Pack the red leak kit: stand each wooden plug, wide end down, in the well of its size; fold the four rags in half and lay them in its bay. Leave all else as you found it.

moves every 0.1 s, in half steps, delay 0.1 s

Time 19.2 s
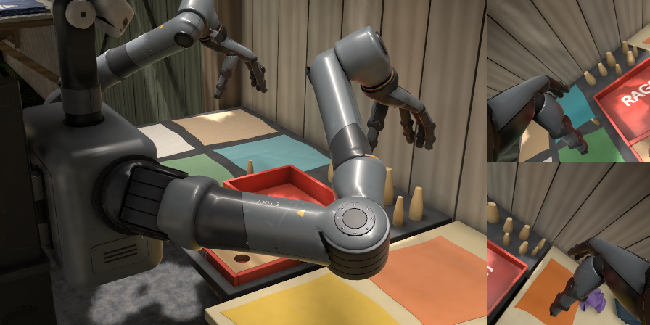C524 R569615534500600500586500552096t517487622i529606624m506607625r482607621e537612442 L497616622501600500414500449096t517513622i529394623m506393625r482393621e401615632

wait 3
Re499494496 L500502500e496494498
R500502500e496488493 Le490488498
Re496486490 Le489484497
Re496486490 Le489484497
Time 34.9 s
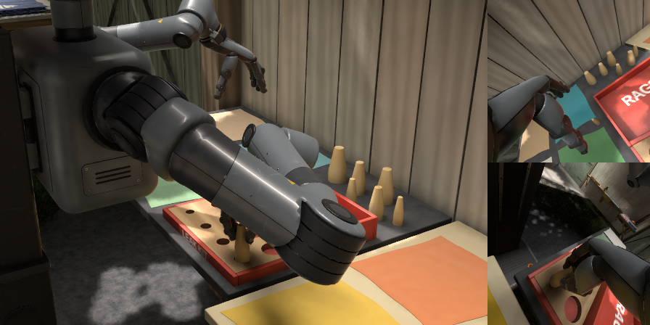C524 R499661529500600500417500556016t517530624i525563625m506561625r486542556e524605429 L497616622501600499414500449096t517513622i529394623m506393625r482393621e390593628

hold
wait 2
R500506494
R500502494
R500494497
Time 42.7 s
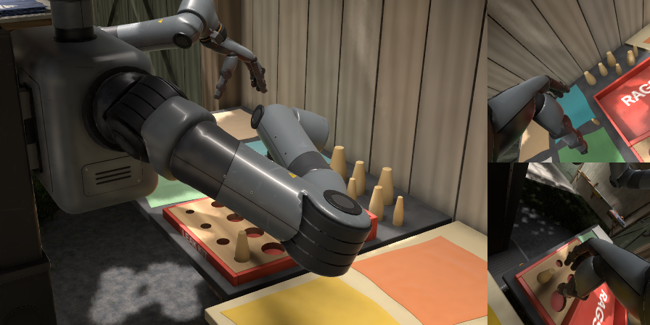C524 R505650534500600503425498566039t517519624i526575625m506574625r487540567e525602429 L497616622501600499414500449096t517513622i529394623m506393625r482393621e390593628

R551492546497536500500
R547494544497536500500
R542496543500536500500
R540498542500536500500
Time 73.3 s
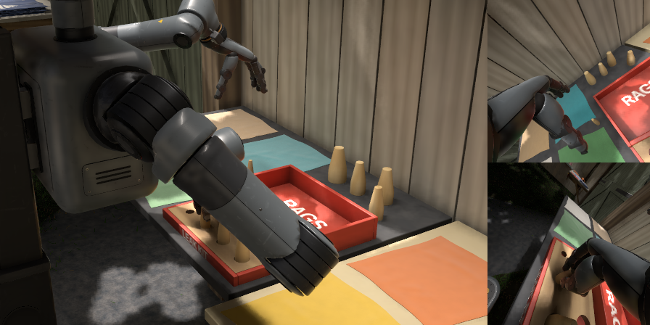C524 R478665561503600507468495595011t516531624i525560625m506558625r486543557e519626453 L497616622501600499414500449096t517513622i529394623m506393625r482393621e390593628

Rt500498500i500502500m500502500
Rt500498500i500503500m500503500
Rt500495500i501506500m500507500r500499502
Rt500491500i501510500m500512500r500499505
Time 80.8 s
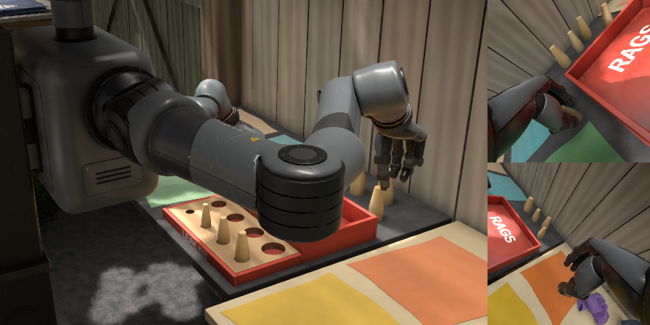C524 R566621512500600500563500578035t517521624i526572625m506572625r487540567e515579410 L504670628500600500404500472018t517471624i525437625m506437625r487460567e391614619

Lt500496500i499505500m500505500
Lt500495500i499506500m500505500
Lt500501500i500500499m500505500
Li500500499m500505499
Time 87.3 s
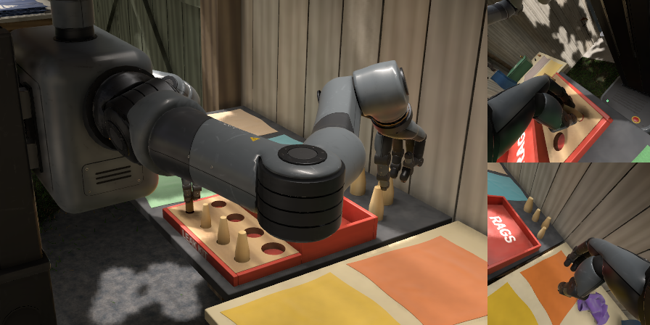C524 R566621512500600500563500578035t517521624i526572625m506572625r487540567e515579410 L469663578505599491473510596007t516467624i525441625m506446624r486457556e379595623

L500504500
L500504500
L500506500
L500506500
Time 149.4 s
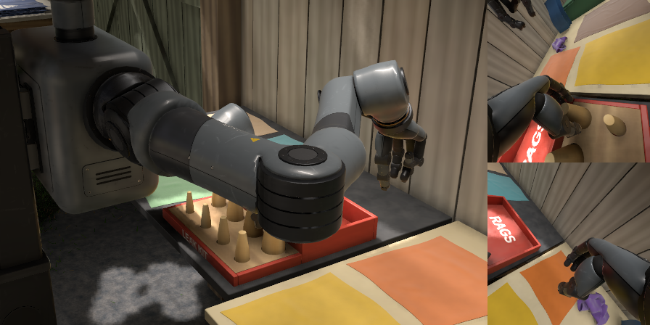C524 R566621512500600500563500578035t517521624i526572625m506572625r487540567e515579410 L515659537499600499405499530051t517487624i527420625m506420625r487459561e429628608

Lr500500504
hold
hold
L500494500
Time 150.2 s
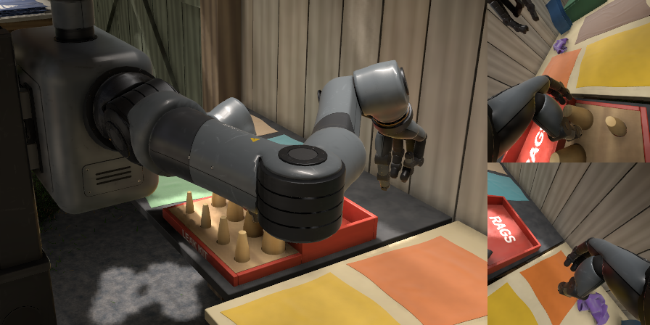C524 R566621512500600500563500578035t517521624i526572625m506572625r487540567e515579410 L515655537499600499405499530058t517490623i527416625m506416624r487460566e430627608

L501434504500498500500
L502432526500492500500
L501438551501484499500
L500456574500478500500
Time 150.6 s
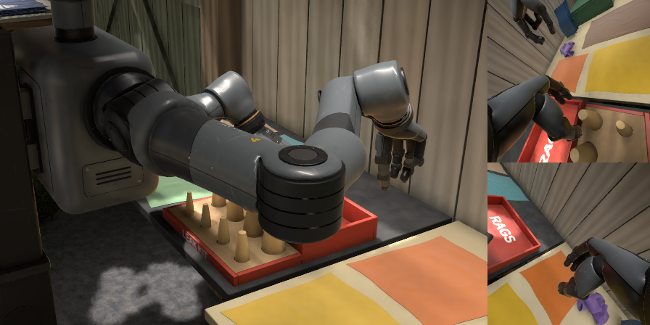C524 R566621512500600501563500578035t517521624i526572625m506572625r487540567e515579410 L515642541500600500403500526058t517490623i527416625m506416624r487460566e434624610

L500470588500474500500
L498478592500472500500
L498480592500470500500
L501478592500470500500
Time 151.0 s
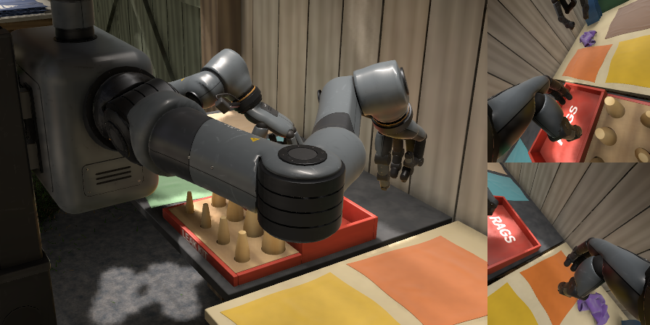C524 R566621512500600501563500578035t517521624i526572625m506572625r487540567e515579410 L515635560500600500400500506058t517490623i527416625m506416624r487460566e427621615

L501478592503472500500
L500478591503472500500
L500478591500472500500
L500478591500472500500
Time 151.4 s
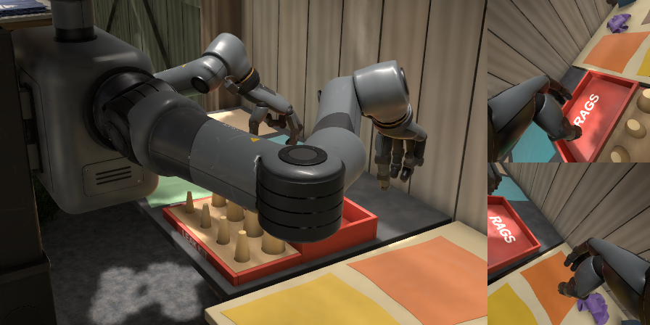C524 R566621512500600501563500578035t517521624i526572625m506572625r487540567e515579410 L515631580500600500401500485058t517490623i527416625m506416624r487460566e420618619

L500478591501472499500
L500480582501474499500
L500484571501478501500e490482512
L499486555501482501500e493484510
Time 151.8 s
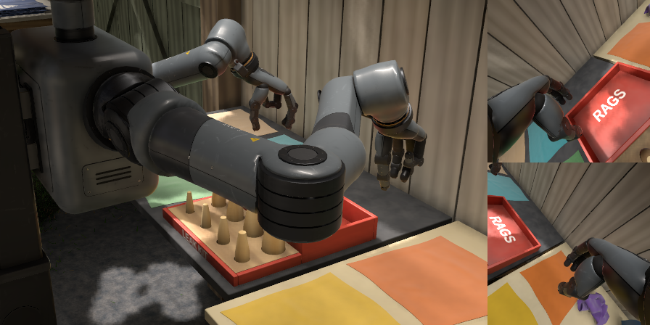C524 R566621512500600500563500578035t517521624i526572625m506572625r487540567e515579410 L515626598500600500406500466058t517490623i527416625m506416624r487460566e415615621

L500488544500486500500e493490507
L499494528500490500500
L499496517
L501496507501498499500
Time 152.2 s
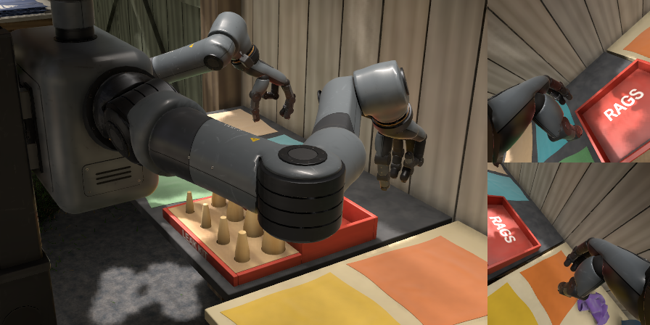C524 R566621512500600500563500578035t517521624i526572625m506572625r487540567e515579410 L515625607500600500410499457058t517490623i527416625m506416624r487460566e414613623

hold
L500500500
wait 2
B496500504
B485500517
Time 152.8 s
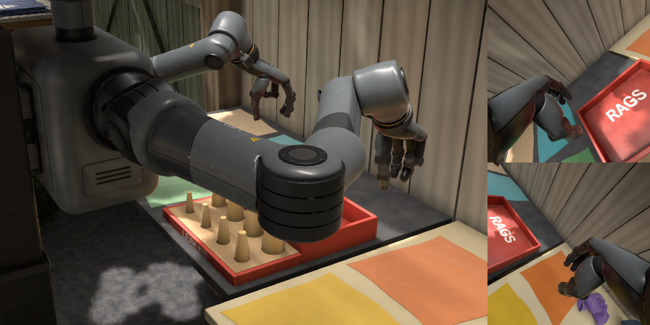C524 R566621512500600500563500578035t517521624i526572625m506572625r487540567e515579410 L515624607500600500410500457058t517490623i527416625m506416624r487460566e414612623

B470499535
R490494498 L489496497 B457498553
R486492500 L485494498 B447497563
B444496565
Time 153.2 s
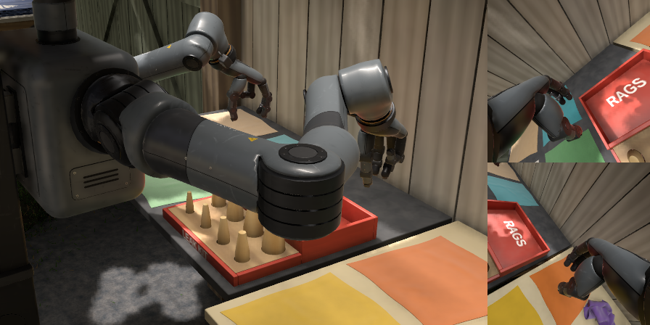C524 R556622519499600500555500583035t517521624i526572625m506572625r487540567e513579412 L497625609499600500414500449058t517490623i527416625m506416624r487460566e394612616

L499498499 B445497562
B453497553
B464498539
L507502502 B479499522
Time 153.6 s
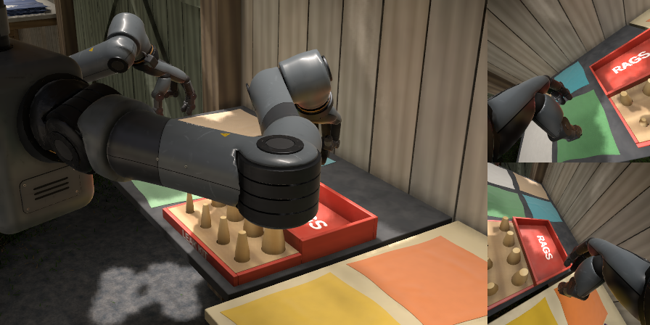C524 R530621530500600500539500592035t517521624i526572625m506572625r487540567e509579418 L455624608500600500425501434058t517490623i527416625m506416624r487460566e354612595

R506504503 L507504504 B493500506
L511504503 B501500505
B503500515
B503500528
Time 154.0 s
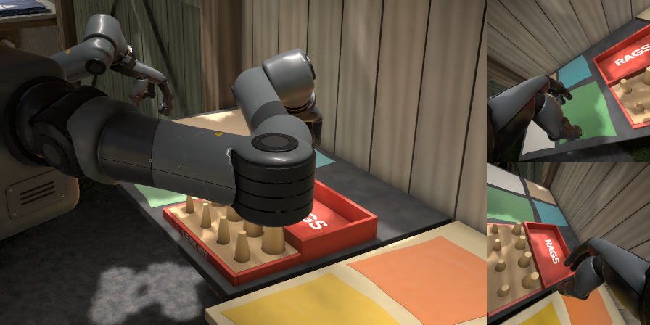C524 R524621532500600500535500594035t517521624i526572625m506572625r487540567e508579419 L446624606500600500428500430058t517490623i527416625m506416624r487460566e346612589

L492500500 B503500539
R494496503 L490500501 B503500547
B504500553
B505500559
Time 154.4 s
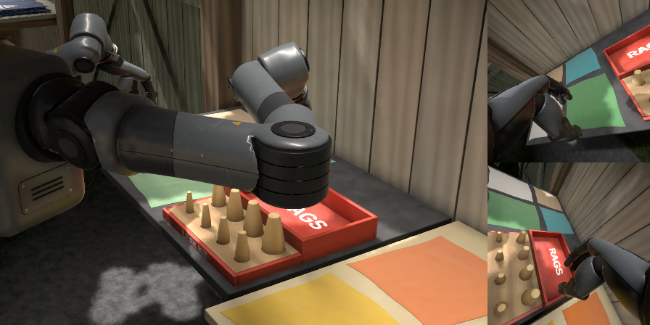C524 R519621547500600500525500597035t517521624i526572625m506572625r487540567e515579432 L433624612500600500436500423058t517490623i527416625m506416624r487460566e335612585

L501500501 B505500564
B505500570
R494498500 B506500575
L497500500500498500500 B507500579
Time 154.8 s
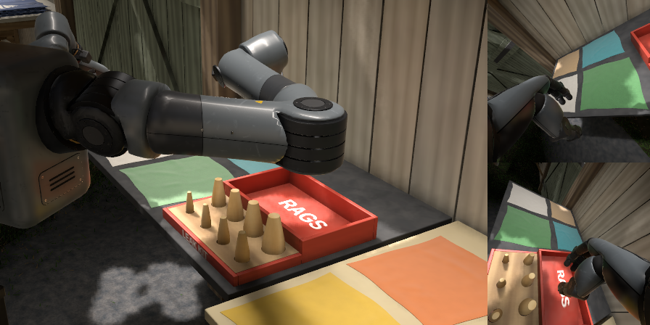C524 R505622571499600500507500600035t517521624i526572625m506572625r487540567e522579458 L409624620500600500451500413058t517490623i527416625m506416624r487460566e317612574

L499500501 B507500582
R501500501 B506500584
B506500584
B507500583
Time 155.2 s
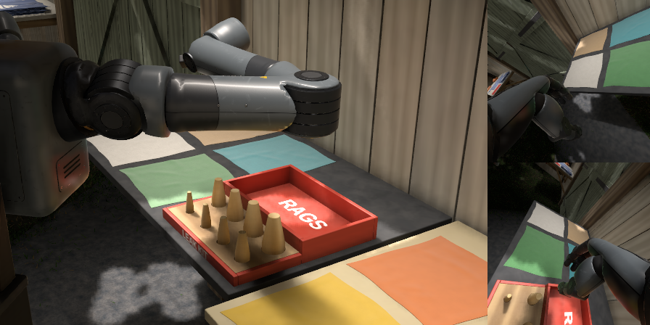C524 R480622599499600500483500598035t517521624i526572625m506572625r487540567e524579492 L375624623500600500474500403058t517490623i527416625m506416624r487460566e297612556

B507500581
B506500579
B506500575
B506500569
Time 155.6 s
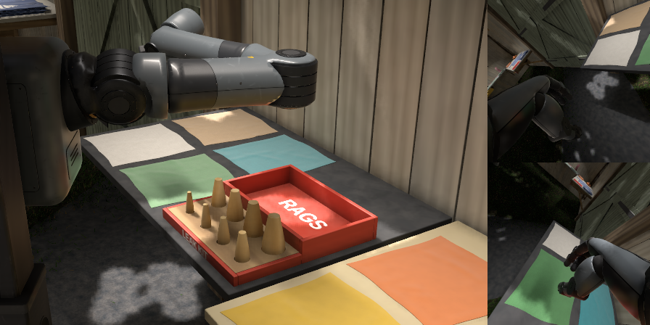C524 R450621619499600500460500591035t517521624i526572625m506572625r487540567e518579526 L342624617500600500498500400058t517490623i527416625m506416624r487460566e282612534

B505500563
L501500499 B505500556
R501500499 B504500549
L503500500 B503500540
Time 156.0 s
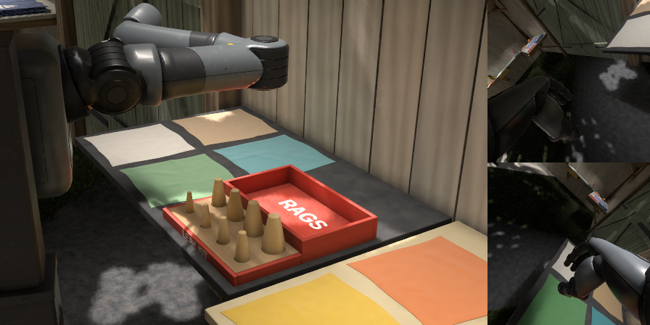C524 R423621629500600500443500582035t517521624i526572625m506572625r487540567e507579551 L317624606500600500517500401058t517490623i527416625m506416624r487460566e274612514

B503500531
R504498499 L503498500 B502500522
L501498501500502500500 B501500513
L503500503 B502500505
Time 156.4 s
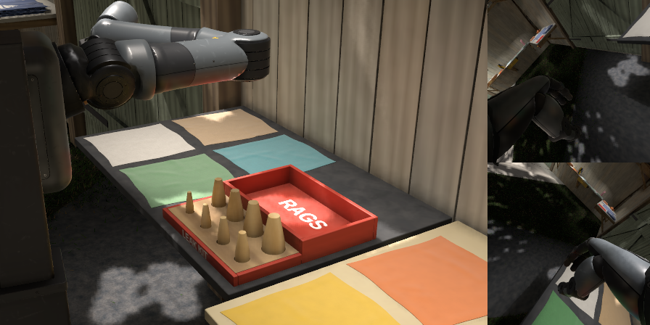C524 R408621632500600500435500576035t517521624i526572625m506572625r487540567e500579563 L306624599500600500527500404058t517490623i527416625m506416624r487460566e272612503

R501500499 L503500500 B507500500
B516500499
B526500500
B536500501
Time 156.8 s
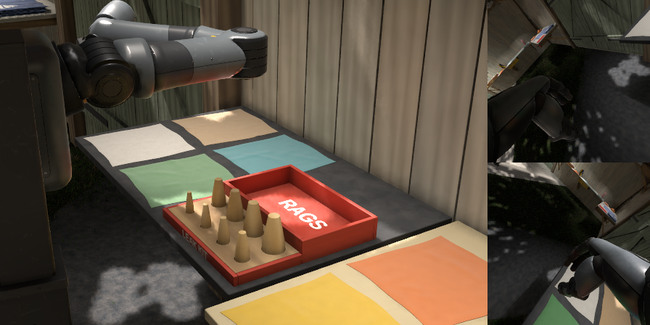C524 R407621634499600500434499576035t517521624i526572625m506572625r487540567e499579567 L305624601500600501527501404058t517490623i527416625m506416624r487460566e271613505

B545500503
B552500503
B558500503
B563500502
